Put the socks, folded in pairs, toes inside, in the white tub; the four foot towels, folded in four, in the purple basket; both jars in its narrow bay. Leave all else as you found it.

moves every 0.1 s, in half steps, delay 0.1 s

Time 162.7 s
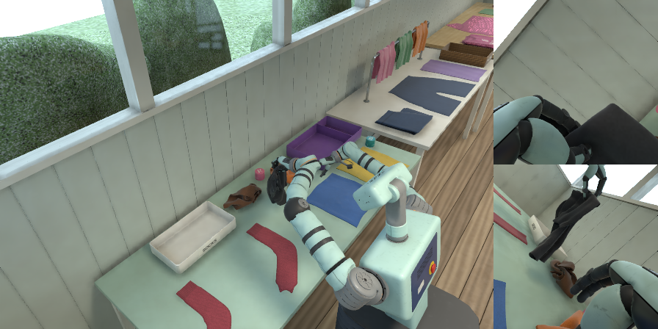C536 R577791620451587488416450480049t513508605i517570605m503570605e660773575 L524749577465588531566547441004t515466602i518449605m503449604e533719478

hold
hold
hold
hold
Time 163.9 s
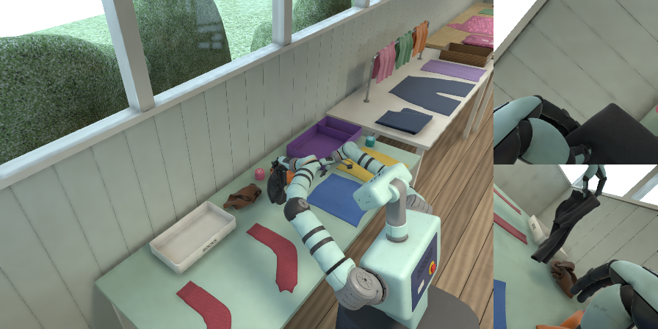C536 R577791620451587488416450480049t513508605i517570605m503570605e660773575 L524749577465588531566547441004t515466602i518449605m503449604e533719478

hold
L501498498
Le493522504
Le485540506
Le485546506
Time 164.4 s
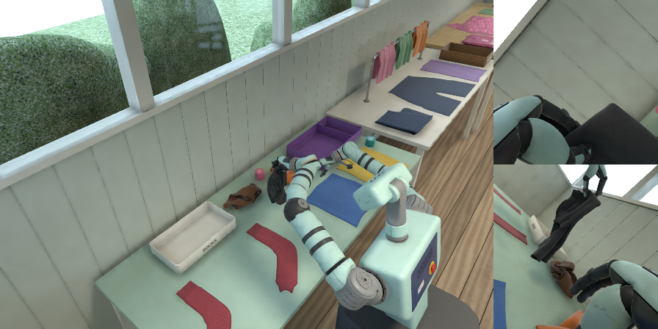C536 R577791620451587488416450480049t513508605i517570605m503570605e660773575 L524749577465588531566547441004t515466602i518449605m503449604e532720478

L505502503e499538513
L517504525e531524525
L527504540
L530508538
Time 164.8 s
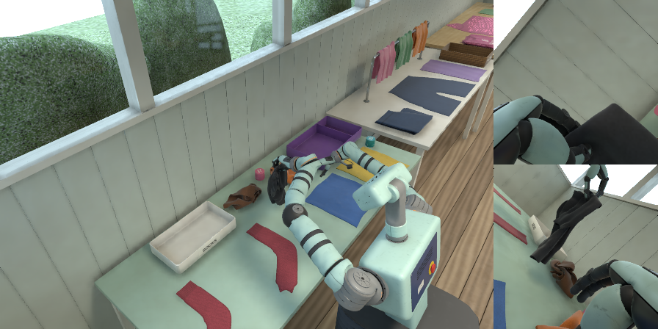C536 R577791620451587488416450480049t513508605i517570605m503570605e660773575 L526749580465589531566546441004t515466602i518449605m503449604e533728481

L524512527
L515512517
L507514504
L501520489502504501500
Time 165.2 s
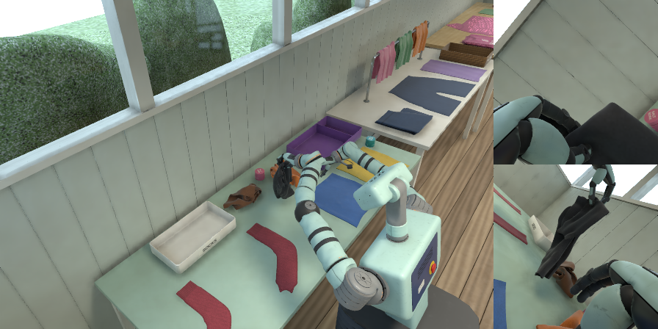C536 R577792621451587488416450480049t513508605i517570605m503570605e660773575 L531752587465589531566546441004t515466602i518449605m503449604e544731487

L494524477501508502500
R499500496 L489528468500512500500
L488528462500514500500
L489528459499514498500
